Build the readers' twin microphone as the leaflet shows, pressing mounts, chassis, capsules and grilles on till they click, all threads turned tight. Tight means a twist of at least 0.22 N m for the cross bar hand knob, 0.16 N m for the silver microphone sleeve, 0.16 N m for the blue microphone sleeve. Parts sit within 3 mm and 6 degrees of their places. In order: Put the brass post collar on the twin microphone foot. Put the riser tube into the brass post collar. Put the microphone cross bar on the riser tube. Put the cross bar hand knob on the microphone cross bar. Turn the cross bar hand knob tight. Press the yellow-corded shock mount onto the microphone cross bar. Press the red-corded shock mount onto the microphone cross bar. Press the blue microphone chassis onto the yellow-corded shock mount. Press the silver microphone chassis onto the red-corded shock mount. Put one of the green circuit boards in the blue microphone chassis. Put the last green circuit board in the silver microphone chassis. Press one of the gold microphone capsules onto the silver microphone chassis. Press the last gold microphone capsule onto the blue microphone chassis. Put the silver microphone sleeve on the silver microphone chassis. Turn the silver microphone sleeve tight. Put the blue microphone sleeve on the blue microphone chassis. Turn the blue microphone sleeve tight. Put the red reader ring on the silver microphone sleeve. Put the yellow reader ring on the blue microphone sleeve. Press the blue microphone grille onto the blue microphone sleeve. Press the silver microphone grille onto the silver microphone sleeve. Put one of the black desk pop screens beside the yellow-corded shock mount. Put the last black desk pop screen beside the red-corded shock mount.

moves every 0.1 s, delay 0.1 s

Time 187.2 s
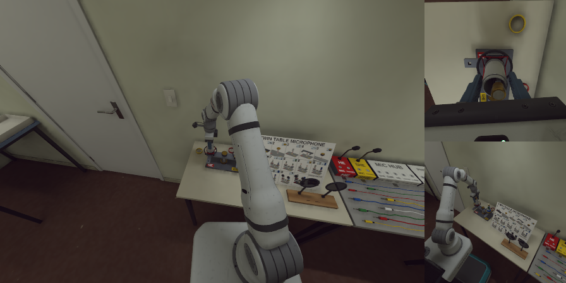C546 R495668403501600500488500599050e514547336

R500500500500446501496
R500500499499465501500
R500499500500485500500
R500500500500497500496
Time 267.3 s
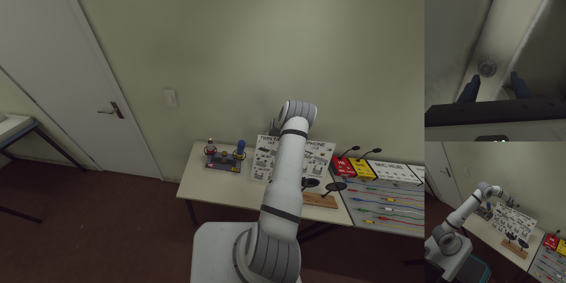C546 R598692414509599504538500408057e568570348

R493510505500484501500
R495511505499483501500
R498513504499483501500
R500514503499483501500
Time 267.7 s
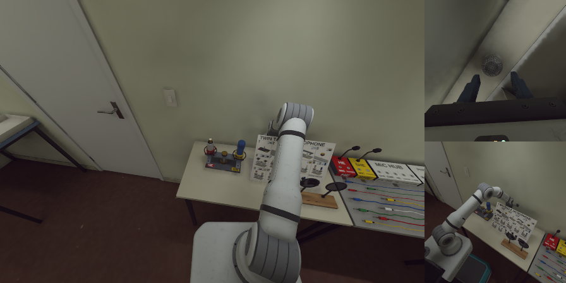C546 R596697416507600505559500419057e568574349

R504516504500483501500
R506517505500483501500
R507517506500484500500
R507514506499487500500
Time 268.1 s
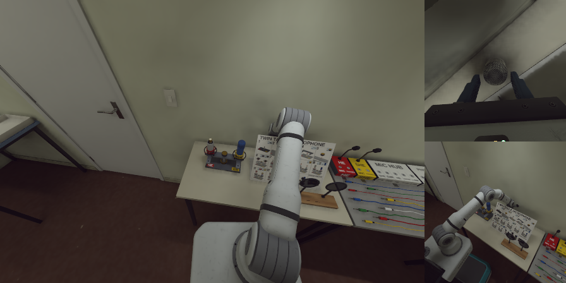C546 R597704418505600506576500435057e570581351

R505508504499492500500
R502503502500497500500
hold
R500499500500500500478
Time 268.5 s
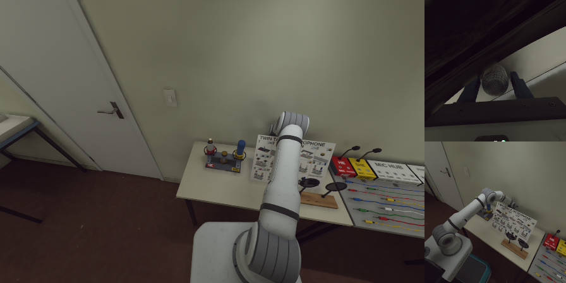C546 R599706419504600505581500441057e571584352

R500499500
hold
hold
hold
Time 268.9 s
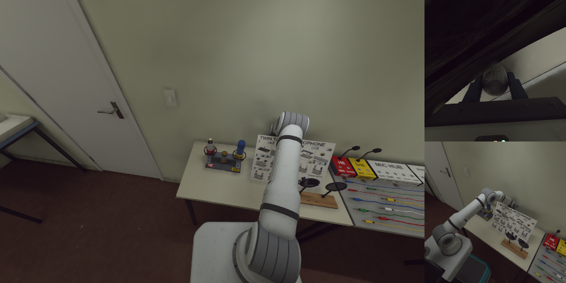C546 R599706419504600505581500441044e571584352

hold
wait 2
R494494497500505500500
R486489495500510501500
R476487494499515502500
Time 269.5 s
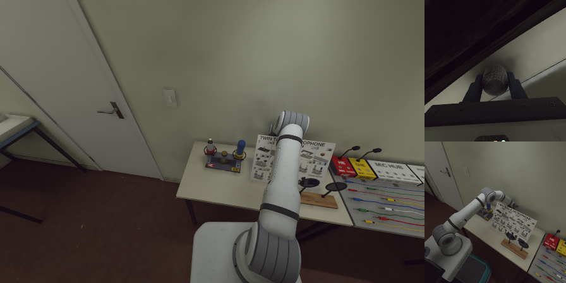C546 R596704418504600505577500436044e570581352

R470490494498517502500
R465488497498516502500
R463484499498512502500
R462479502498507503500
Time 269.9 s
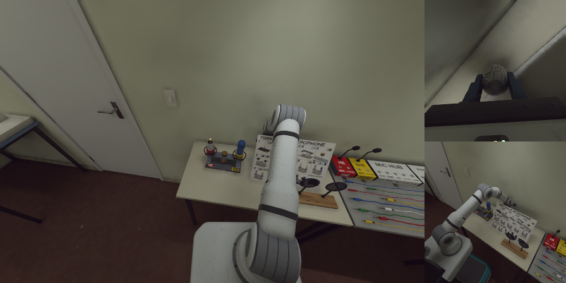C546 R583699417502600502561500421044e563575352

R463477503498503503500
R463475503498500502500
R463473503499497501500
R464473502500495501500
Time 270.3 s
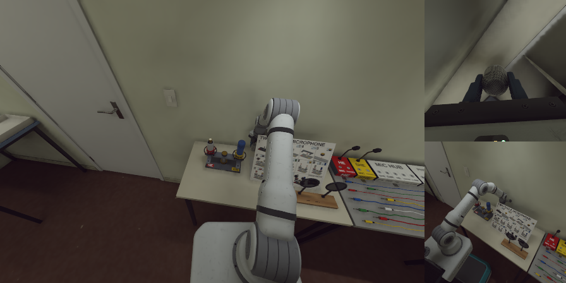C546 R568689418500600500560500420044e554567350

R464473500500494501500
R464473498500493501500
R462471497500491500500
R459469494500489499500
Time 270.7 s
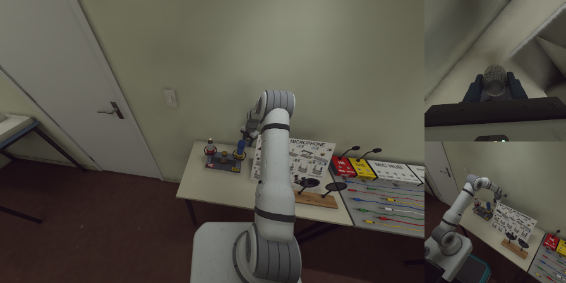C546 R553678418499600500568500427044e546558347

R455467492500488499500
R453466490501487499500
R452466489501486499500
R452468488501486499500
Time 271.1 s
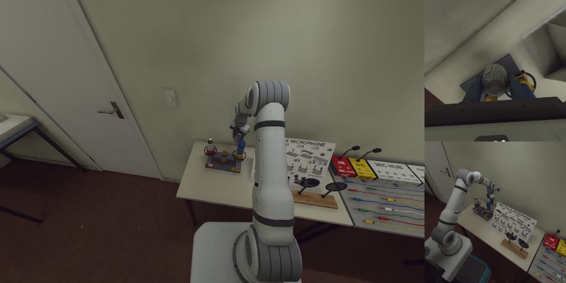C546 R534664414501600501580500440044e535548339

R451470487501486500500
R450472486501485500500
R448475485502485499500
R447479486502485499500
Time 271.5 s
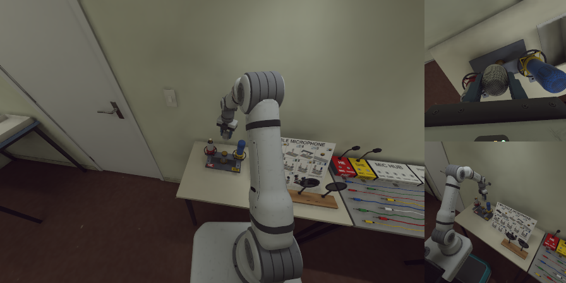C546 R513652408502600504591500458044e525540331

R448482486502486499500
R458487489501488500500
R470492491501491500500
R484496496
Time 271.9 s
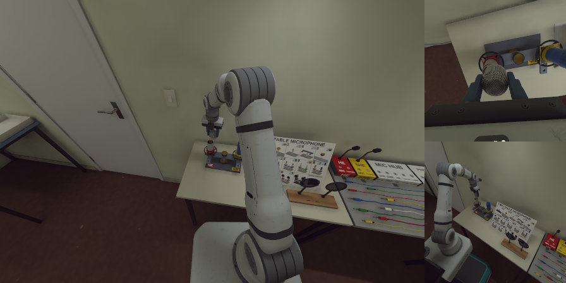C546 R496647403502600506597500475044e518536325

hold
R500500500
hold
R500501500
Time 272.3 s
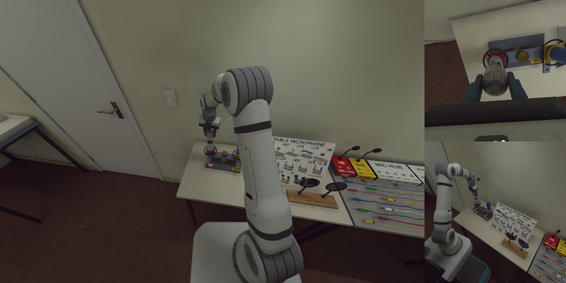C546 R495647403502600506597500475044e517536325

R500505501497500501500
R500510501493499502500
R501515503490500502500
R502518503488500502500
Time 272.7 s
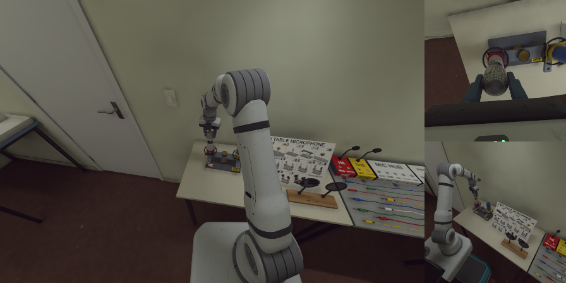C546 R495650404500600498597500476044e517540329

R501516502489500502500
R501514501491500502500
R501510501
R500508500
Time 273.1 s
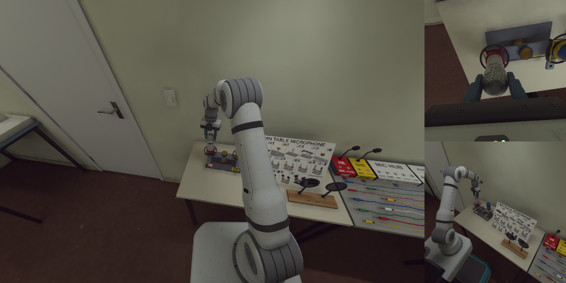C546 R495656404498599486597499476044e517547336

R499504498500500500500
R499502496
R500500497502500500500
R501500498504500499500
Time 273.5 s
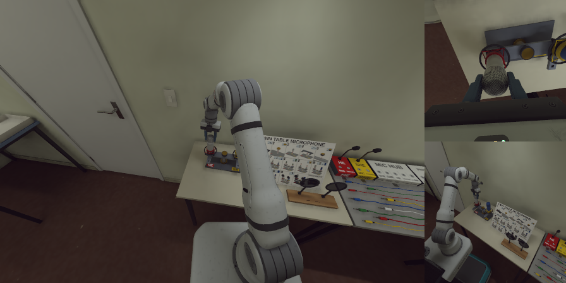C546 R495658404498599487597499476044e516547336

R500500498506500498500
R499501498508500498500
R499502498511500498500
R500504499512500498500
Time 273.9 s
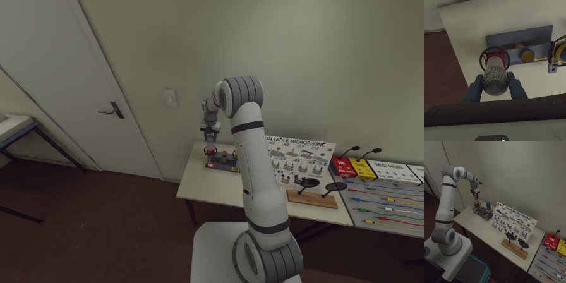C546 R495658403500600499597500476044e516543332

R500507499508500498500
R500511500
R500515501
R501519501
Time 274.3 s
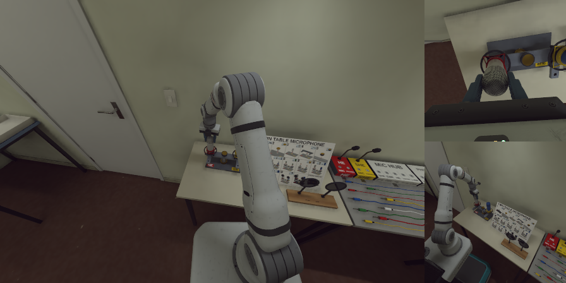C546 R494659404502600506597500476044e515542331

R501520501
hold
hold
R501508500
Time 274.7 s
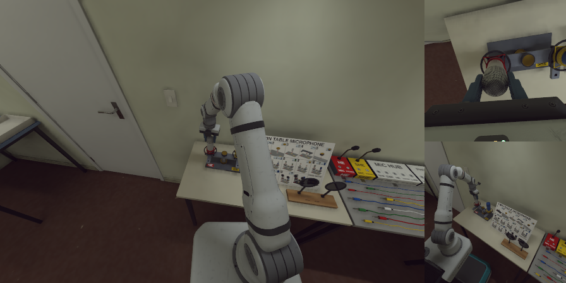C546 R494659404502600507597500475044e515542332

R501500500
R501498500
hold
hold
R500498500499500500510
